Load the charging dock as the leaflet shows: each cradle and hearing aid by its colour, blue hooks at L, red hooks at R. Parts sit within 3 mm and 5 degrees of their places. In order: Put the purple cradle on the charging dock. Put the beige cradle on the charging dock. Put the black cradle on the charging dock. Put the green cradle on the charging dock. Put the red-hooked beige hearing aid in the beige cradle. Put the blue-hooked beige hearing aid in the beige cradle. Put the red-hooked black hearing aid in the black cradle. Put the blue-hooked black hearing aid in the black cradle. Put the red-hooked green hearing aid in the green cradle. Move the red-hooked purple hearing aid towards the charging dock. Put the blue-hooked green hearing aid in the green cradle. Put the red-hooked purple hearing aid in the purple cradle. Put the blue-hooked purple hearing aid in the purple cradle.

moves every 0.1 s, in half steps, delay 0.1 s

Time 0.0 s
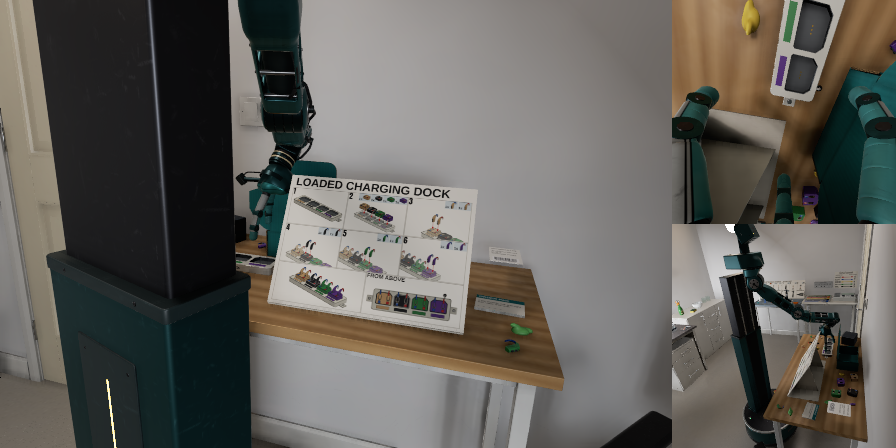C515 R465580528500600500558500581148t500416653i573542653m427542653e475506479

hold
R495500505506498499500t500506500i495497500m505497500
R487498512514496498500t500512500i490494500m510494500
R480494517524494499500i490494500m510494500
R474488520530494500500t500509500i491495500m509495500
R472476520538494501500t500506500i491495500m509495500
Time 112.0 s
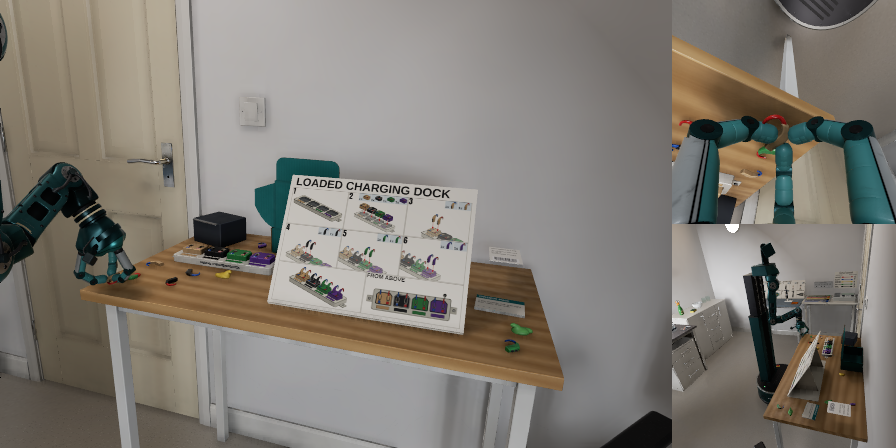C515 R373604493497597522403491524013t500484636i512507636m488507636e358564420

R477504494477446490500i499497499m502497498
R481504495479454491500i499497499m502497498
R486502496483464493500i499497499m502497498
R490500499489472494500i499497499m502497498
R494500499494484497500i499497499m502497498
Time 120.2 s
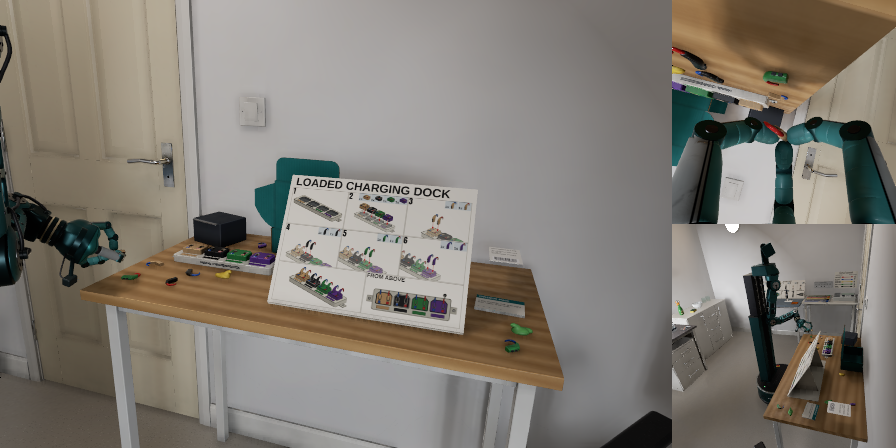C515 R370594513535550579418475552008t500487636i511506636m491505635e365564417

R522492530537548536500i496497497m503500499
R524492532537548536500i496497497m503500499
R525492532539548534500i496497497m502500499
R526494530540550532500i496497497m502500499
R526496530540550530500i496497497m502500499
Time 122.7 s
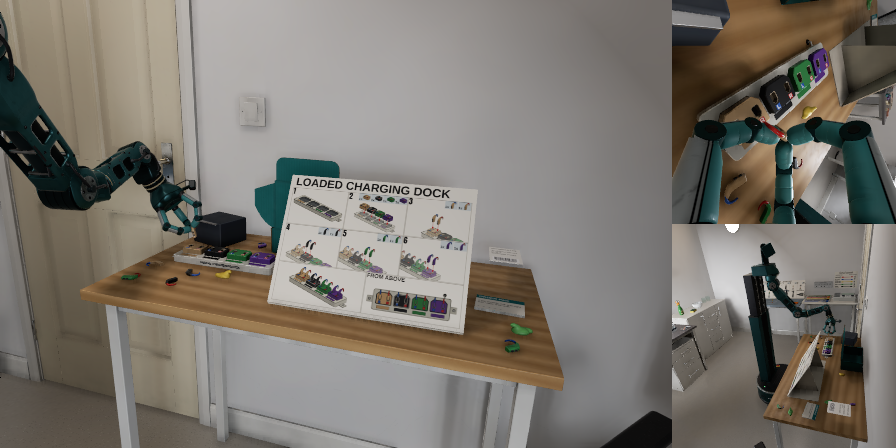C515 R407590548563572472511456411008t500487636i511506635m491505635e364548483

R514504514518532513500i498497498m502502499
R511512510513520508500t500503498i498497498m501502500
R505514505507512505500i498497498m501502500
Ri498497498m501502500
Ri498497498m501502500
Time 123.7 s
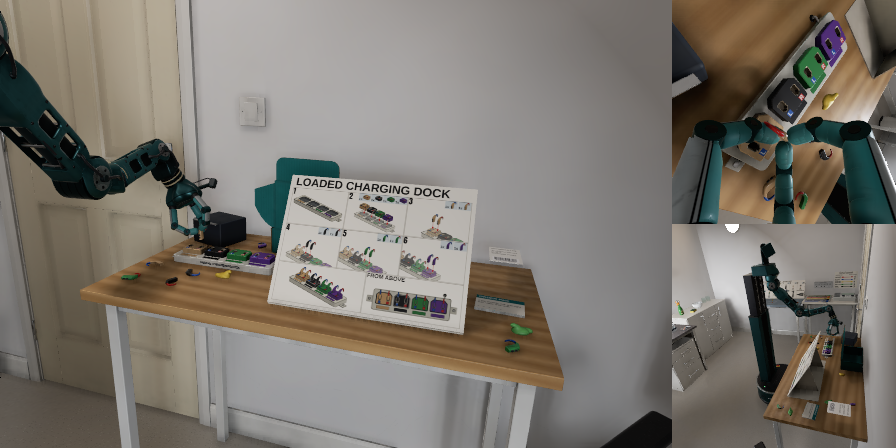C515 R410593551547583469490470405009t500487636i511506636m490506636e369544487

R500522500501504506500
R500516498
R500510500
R500508500t500502498i498498499
R500508500t500503498i497497498m502499499
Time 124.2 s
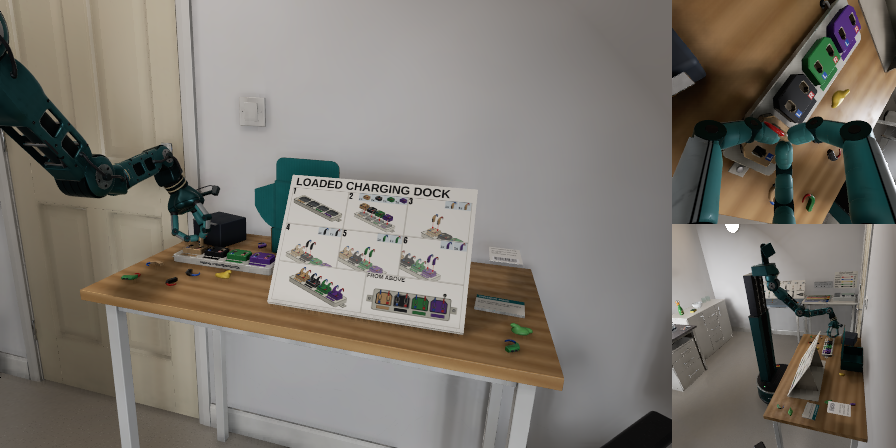C515 R410597551543584468488470405009t500487637i511507636m490506636e370543488

R500508500i497498498
R500508500i497498498
R500506500i498498498m502500499
hold
hold
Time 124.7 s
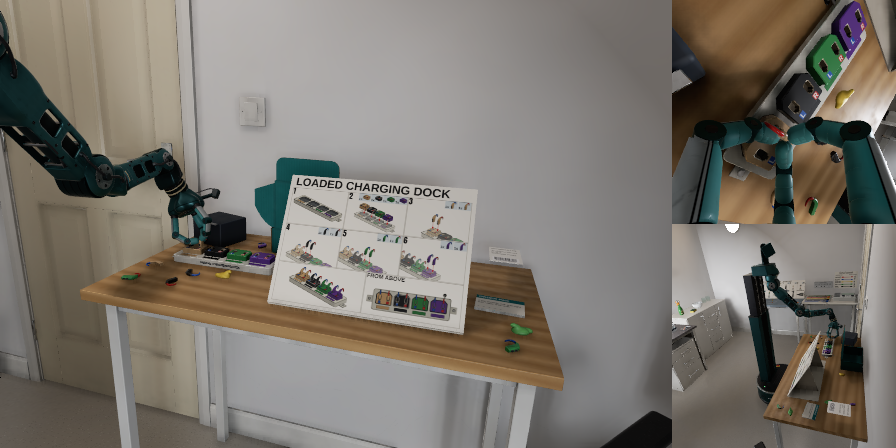C515 R410600551543584468488470405008t500487636i511506636m491505635e370543488

hold
R502500500498498500500t500501499i499499499m501500499
R502502502496496501500t500499500i499500500m501500500
R500502502i501500500m499501500
R498500502t500498500i502501500m498501500
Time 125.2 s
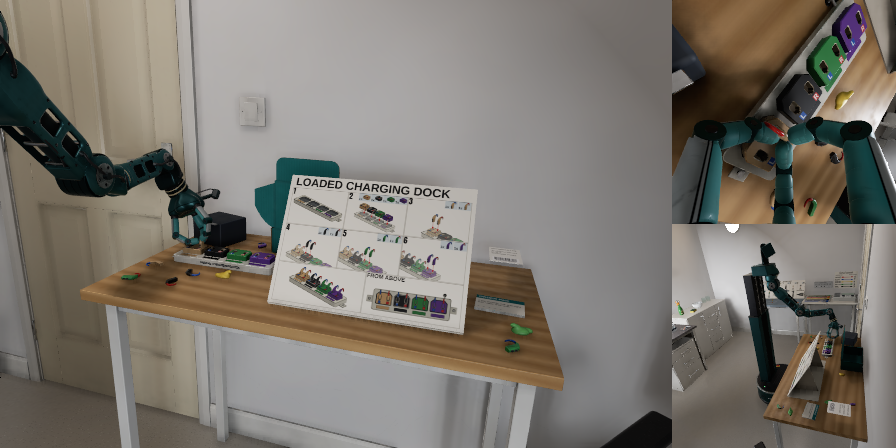C515 R410600551543584467490468406009t500486636i511507636m491505635e370542489

R498498502t500498500i502501500m497502500
R496494501t500497500i503502500m497502500
R494488501m496503501
R493482503
R491472505m497502501
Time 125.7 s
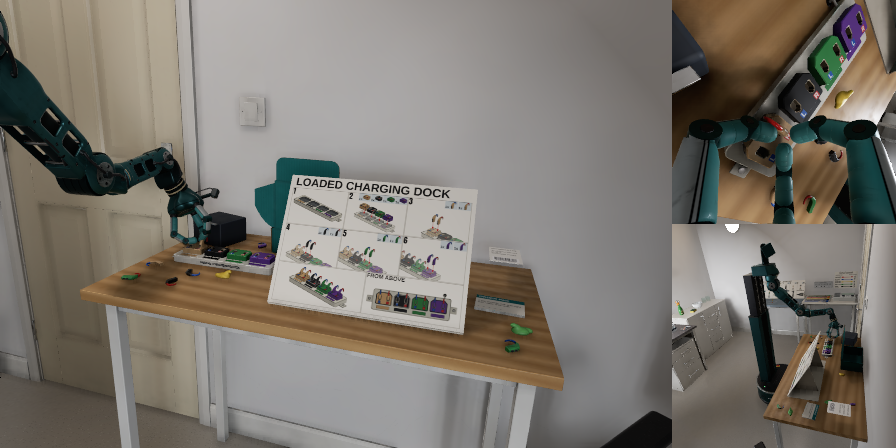C515 R409599551543584467490468406016t500483637i514508636m487507636e370542489

R489464506
R485462506
R483466504
R490480500
hold
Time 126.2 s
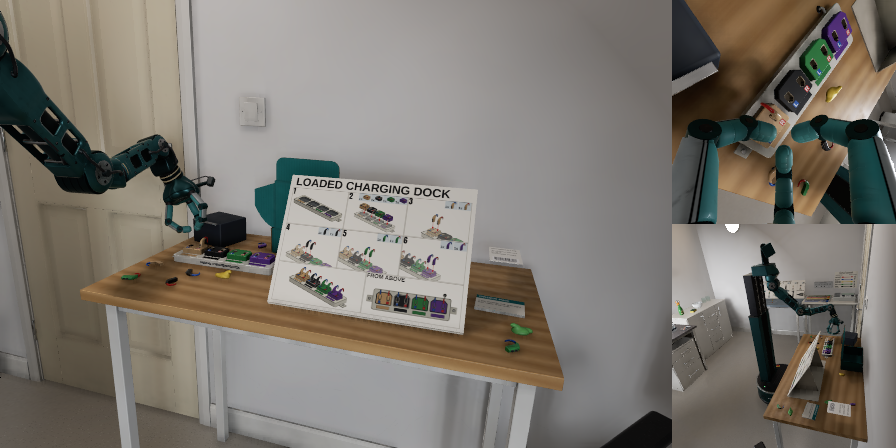C515 R406590553543584467490468406019t500482637i515509636m484509636e368542490

hold
hold
hold
R498498500494488497500t500495500i505503501m496503500
R498498502489476494500t500493500i507504501m494504500
R495500503485466492500
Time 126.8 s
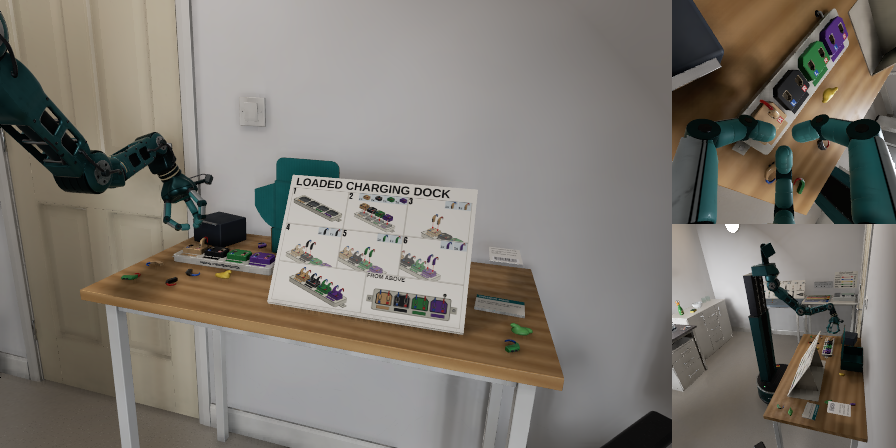C515 R405589553546583467495466406024t500480637i517510636m483510636e368542490

R495500505481458489500
R493500507478448487500
R493500509474440486500t500499500
R493500509470436485500
R495500509468436483500
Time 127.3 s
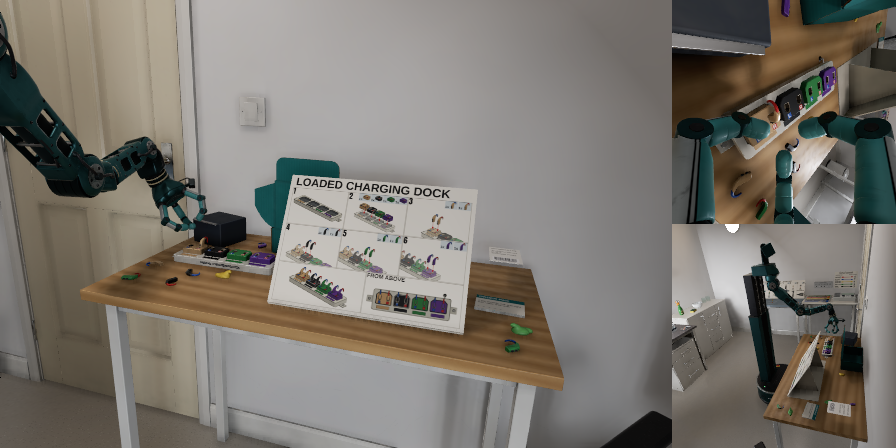C515 R404589555567571478531446421034t500475637i522513637m478513637e364543489

R495500509468438483500
R492500511468438483500
R493500509466438483500
R495500509464438482500
R495500509464440482500
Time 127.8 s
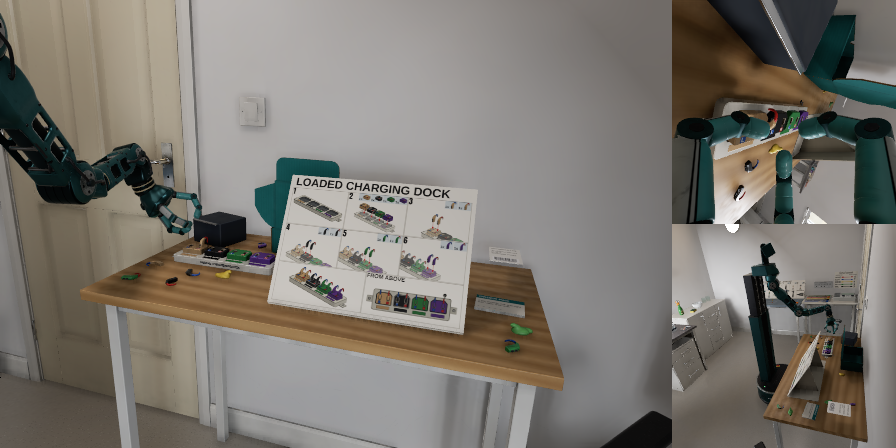C515 R403588558583556503553422468034t500475637i522513637m478513637e361546485

R493502507464440484500
R493502507464440484500
R493500507462440484500
R491502505462440484500
R491500505462440486500
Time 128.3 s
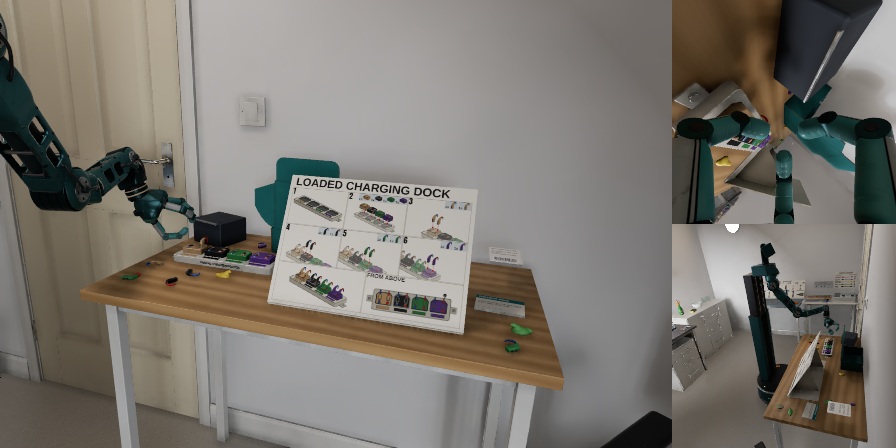C515 R402589561582550529546413520034t500475637i522513637m478513637e360549482

R491502503460440486500
R492502501459440488500
R490504499459442488500
R490506497461442490500
R489508492461440490500
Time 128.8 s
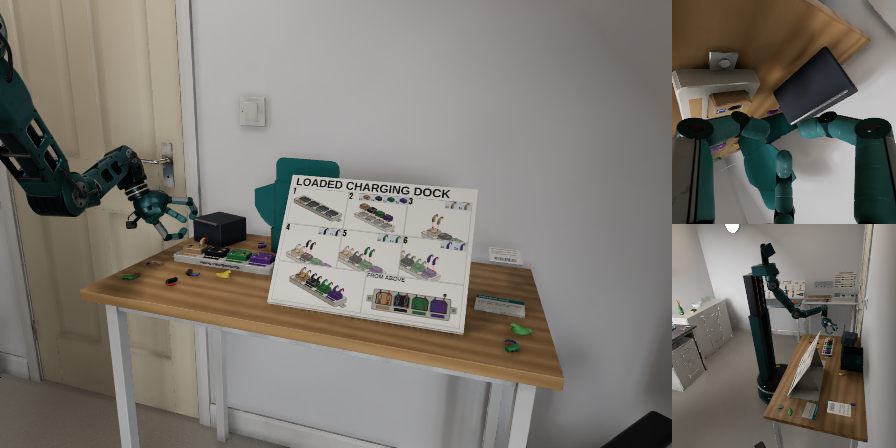C515 R398589562563558552507429570034t500475637i522513637m478513637e360551479

R487508490461438492500
R486510488461438492500
R488512486460438494500
R487512482462440494500
R487512480462440494500
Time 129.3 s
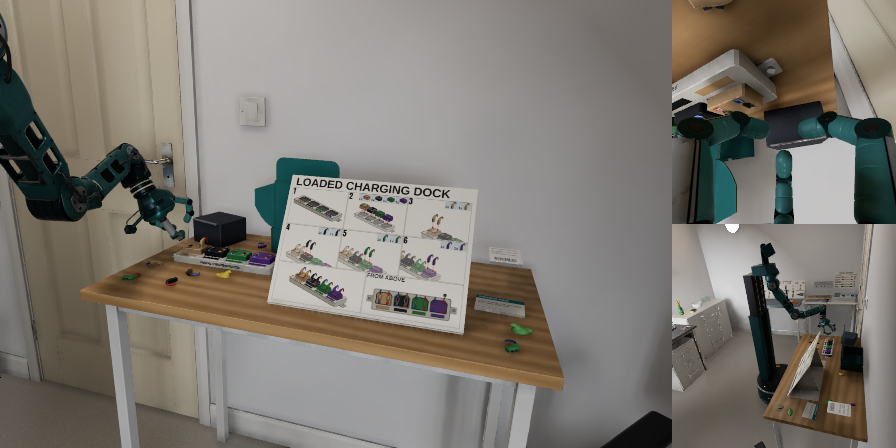C515 R394592559535575556460458581034t500475637i522513637m478513637e362553476

R485512478462438494500
R484512475462436494500
R482514473464436495500
R482514469464438495500
R483514467464438495500
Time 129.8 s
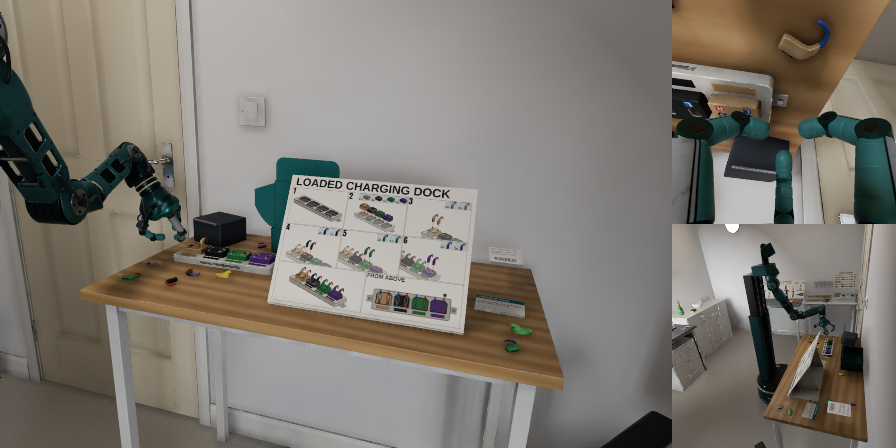C515 R389596552509591541418484554034t500475637i522513637m478513637e362554474

R483514467464438495500
R485514467466438495500
R484512469469442493500
R486510474473450494500
R487508476479458495500
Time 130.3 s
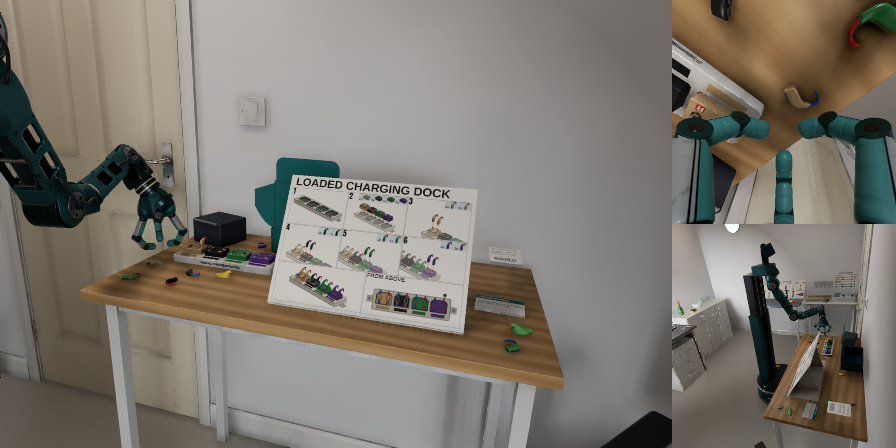C515 R385600543499599512400499506034t500475637i522513637m478513637e362555472

R491508480482466497500
R494506485486474498500
R497502493492486499500
hold
R500500500
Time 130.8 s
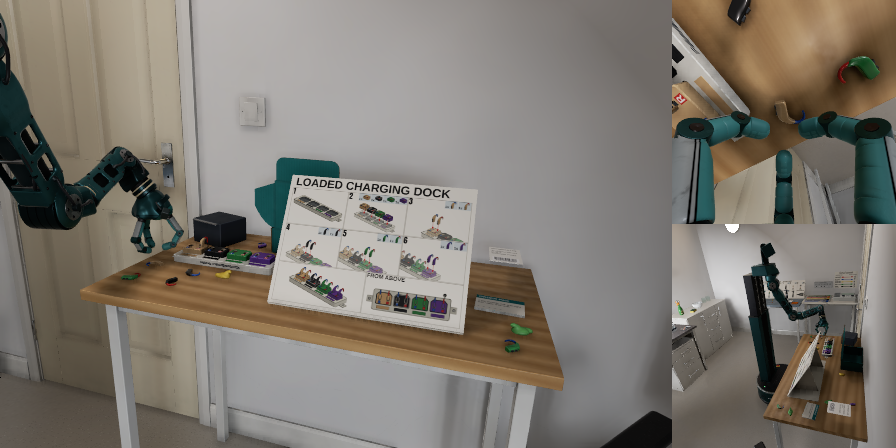C515 R383601538500600500402500482034t500475637i522513637m478513637e361556471

hold
R502502498
R505514497500498500500
R509528493
R511536492500498500500
R509536493
R505532497502498498500
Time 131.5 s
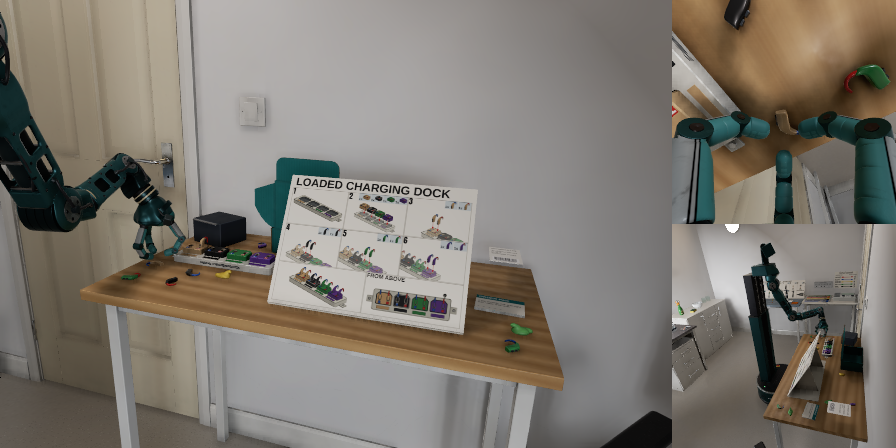C515 R384606537500600499402500481034t500475637i522513637m478513637e361557469

R500524500
R498512500
R500504500500500500500
hold
hold
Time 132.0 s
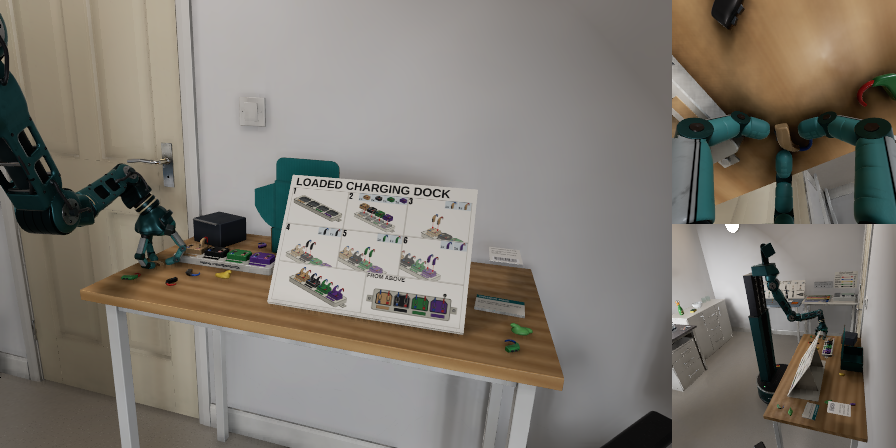C515 R385611537500600500402501480034t500475637i522513637m478513636e361557468

Rt500505500i496497500m504497500
hold
Rt500505500
Rt500504500i496497500m504497500
Ri496498500m504498500
Rt500503500i496498500m504498500
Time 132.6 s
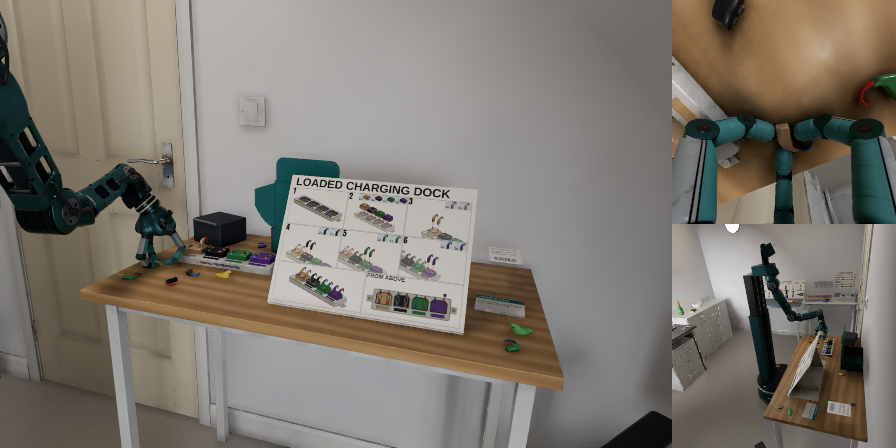C515 R385611537500600500402500480024t500480637i517510636m482510636e361557468

Rt500504500i496498500m504498500
Rt500504500i496498500m504498500
Rt500500499i499499499m501499499
Rt500501498i496498497m504498497
R500498500i495497496m504498496
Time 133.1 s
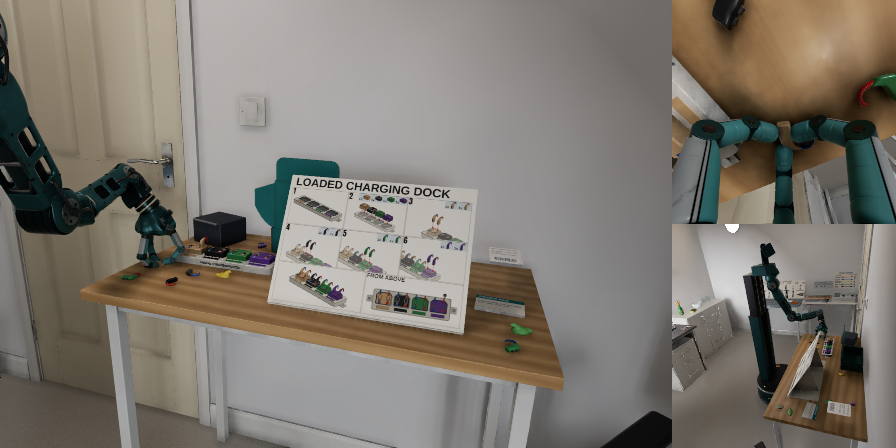C515 R385611537501600500402501480016t500484637i514508637m486508637e361557468

R500490500t500503498m505497497
R500478500m504498498
R500466502
R498466500504508503500t500502499
R497478495513520508500
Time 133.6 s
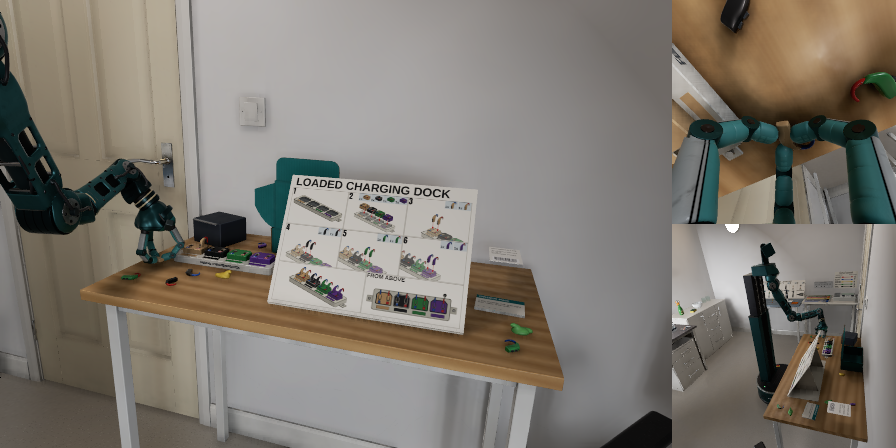C515 R385607537500600500402501480015t500484635i514508636m487507636e361557468

R498488490520534513500i495497497
R496490485528546518500
R494490483531552521500
R493490483531556523500
R493490483531558523500
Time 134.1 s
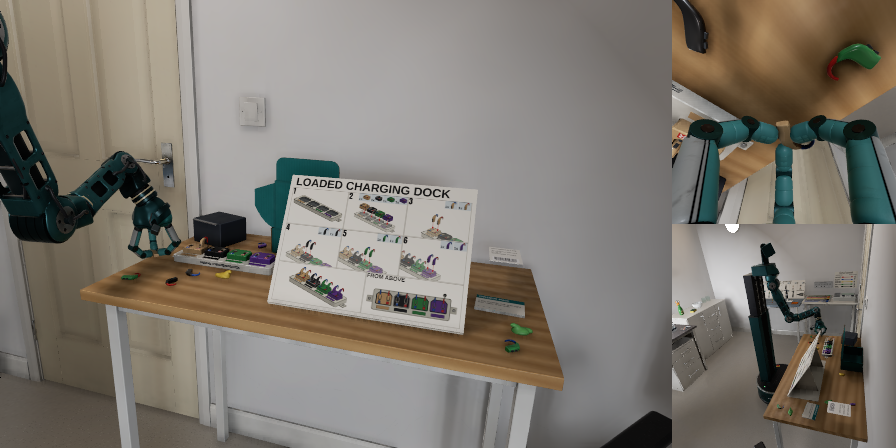C515 R384603535493598519401491507015t500484635i514508636m487507636e362560461

R493490481531558523500
R493490481529560525500
R493490479528560527500
R491490478526560526500
R491490478524560526500
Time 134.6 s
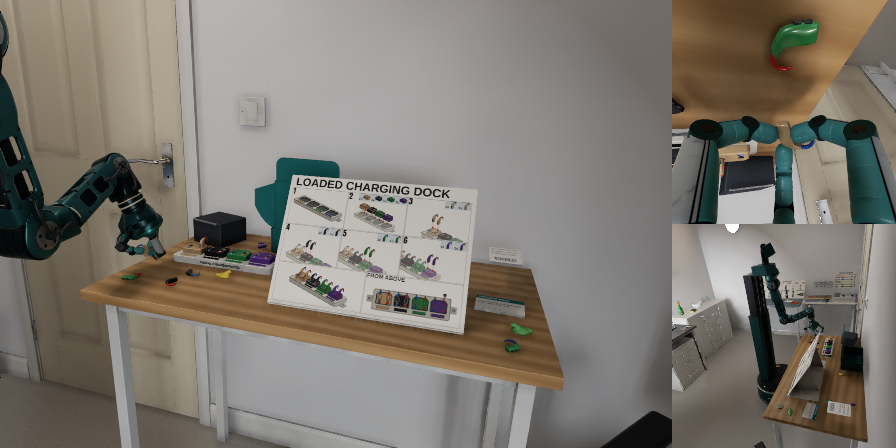C515 R381600531492586550422463550015t500484635i514508636m487507636e361564448

R491490478524560528500
R491492478524560530500
R491492476520562529500
R490492474518560531500
R492494474517560533500
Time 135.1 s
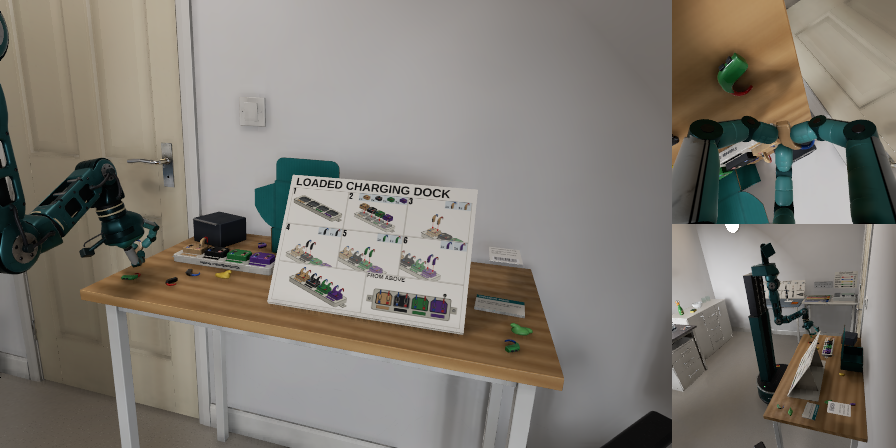C515 R379597525509571570475433570015t500484635i514508636m487507636e359565435

R492496474515562533500
R492498474513562534500
R490500474511560534500
R492502472509560536500
R492504471506560537500
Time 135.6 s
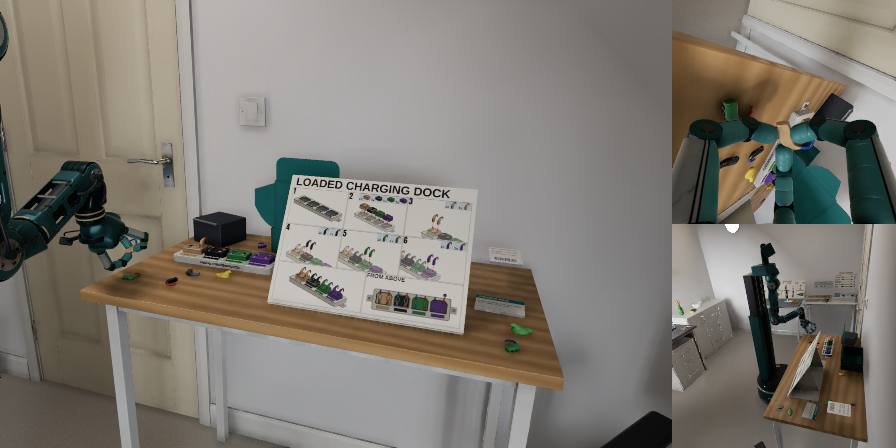C515 R377596519527566570529425560015t500484635i514508636m487507636e357565427

R492504472505562537500t500501500i495496496m504499498
R492506472501562536500
R492508472499560536500
R494508473499560536500
R492506472499560536500
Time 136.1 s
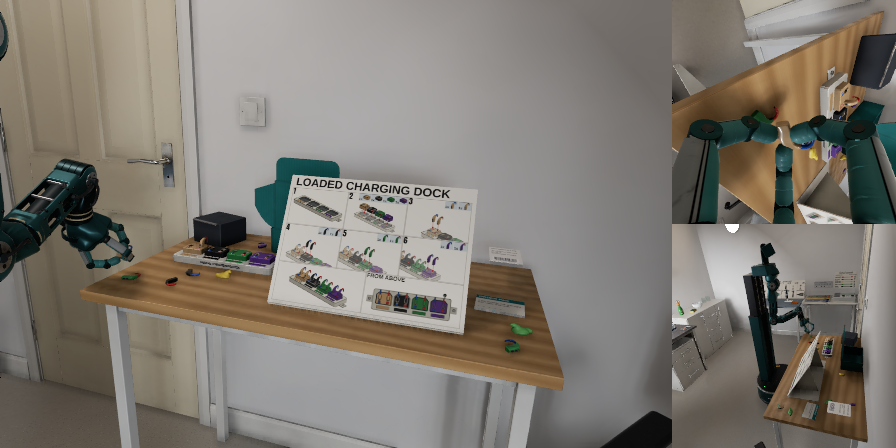C515 R375597511539575554577441526015t500484636i514508636m487507636e357565423

R492506472497560536500
R492508472494560538500
R494508473492560537500
R494508473491560535500
R494506475491562535500
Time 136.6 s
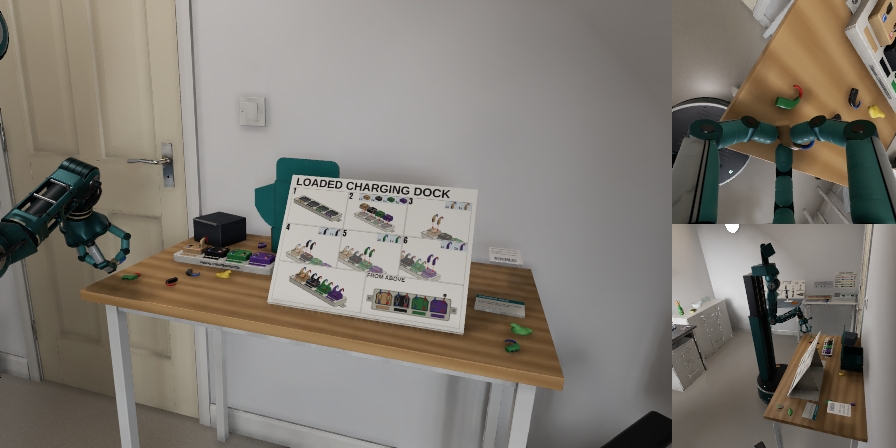C515 R373599503535589530593471478015t500484636i514508636m487507636e356564421

R494506475489560535500
R493506477489556533500
R493506481490550529500
R494504483490544523500
R496502485493536519500
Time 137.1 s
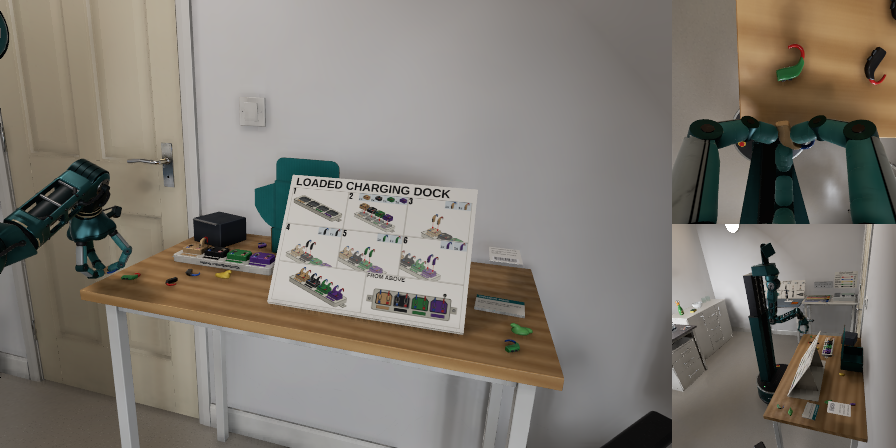C515 R370602496512599506571495430015t500484636i514508636m487507636e354564421

R496502489496528516500i495496496m503499499
R497502493496518512500
hold
hold
R498500500500500500500
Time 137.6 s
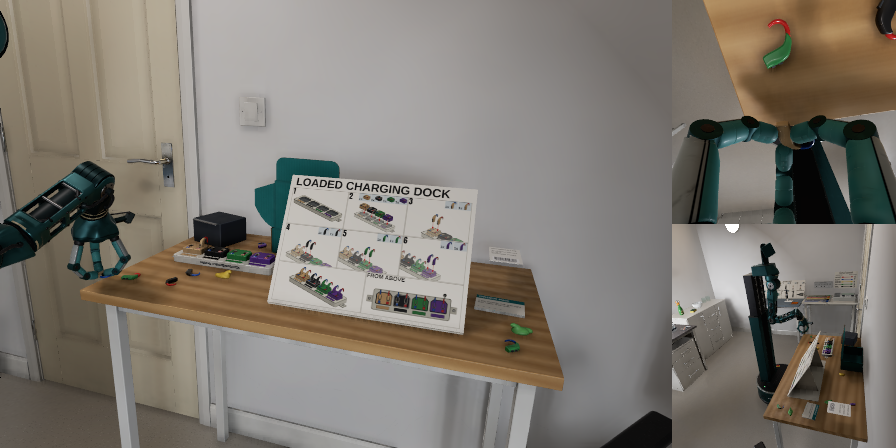C515 R369602493500600500554500416015t500484636i514508636m487507636e353564420

hold
Ri495496496m503499498
R500506500i495496496m503499498
R500518498500496500500i495495496m503499498
R500530498500492500500i495495496m503499498
R500534498500492500500i495495496m503499498
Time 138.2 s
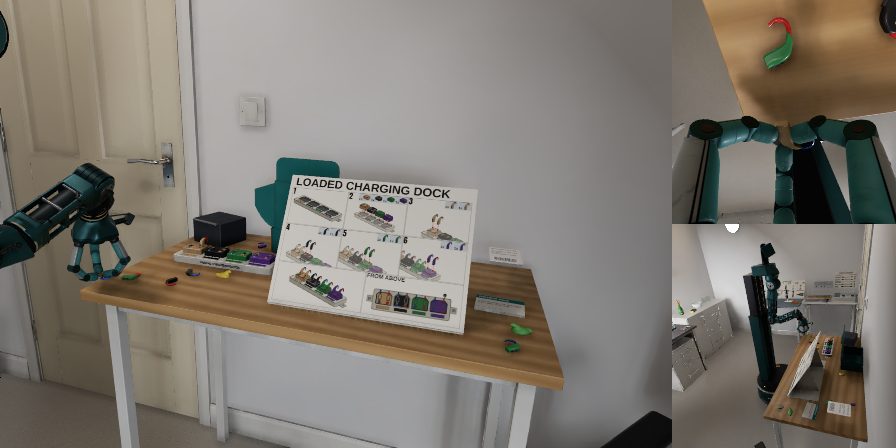C515 R368604493500600500555500416015t500484636i514508636m487507636e353564420

R500532500500494500500i495495496m503499498
R500524500i495495496
R500516500i495495496
Ri495495496
Ri495495496m503499499
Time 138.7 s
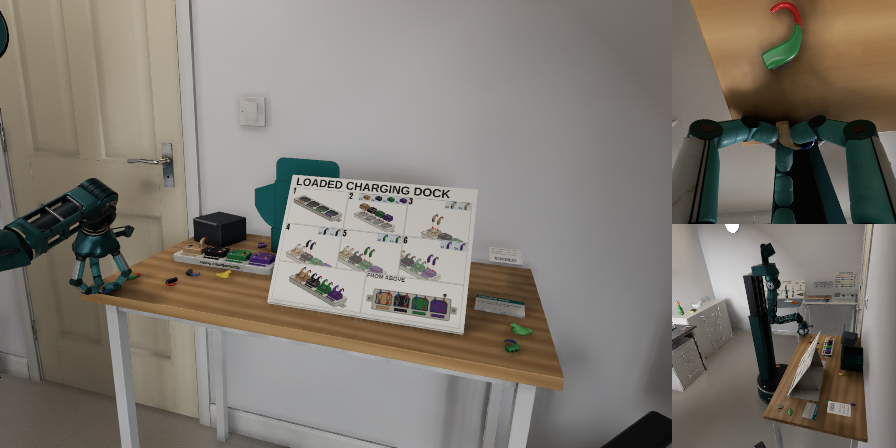C515 R368611493500600500559500419015t500484636i514508636m487507636e352564419

Ri495495496m503499499
Ri495495496
Rt500501500i497498498m502500499
Rt500501500i499500500m500500499
Rt500499500i501500500m499500500
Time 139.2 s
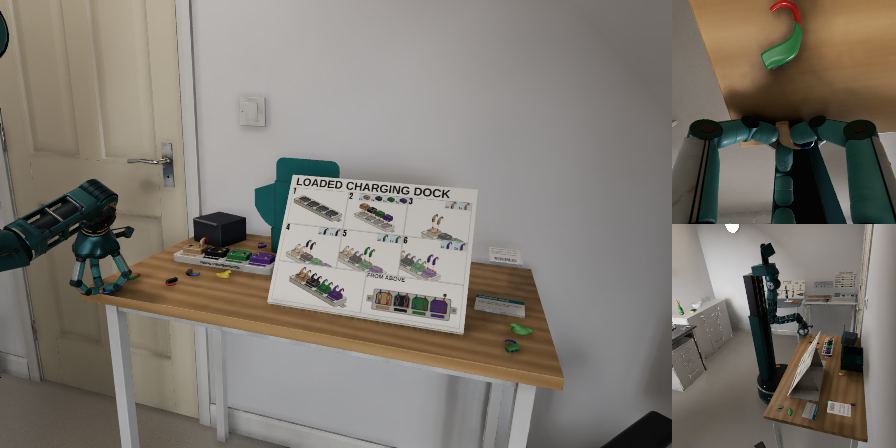C515 R368611493500600500559500419015t500484636i514508636m487507636e352564419

Rt500498500i502501500m498501500
Rt500497500m498501500
Rt500496500i503502500m497502500
Rt500494500i506503500m494504500
hold
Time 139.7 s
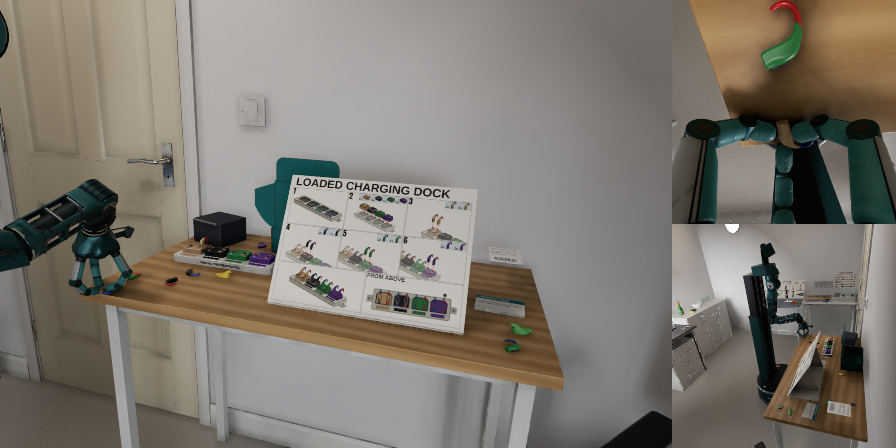C515 R368611493500600500559500419020t500481636i516509636m485509636e352564419

hold
hold
hold
hold
R500492500500498500500
R500478500500498498500
